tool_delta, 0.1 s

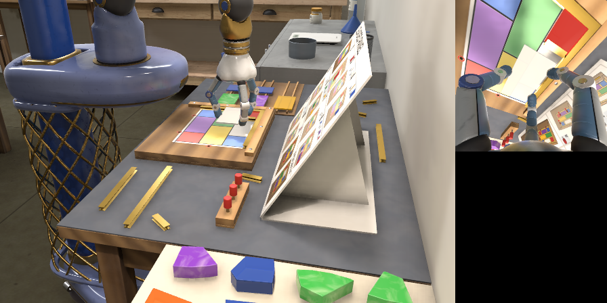R 14 379 955, 0 100 1, 97 1 -25, 63, tips 0 -44 146, 31 20 146, -31 20 146. Base. Camera 435, -1 45 89, 100 2 0

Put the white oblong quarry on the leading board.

R501501508500500500485t500510498i496493499m504493499
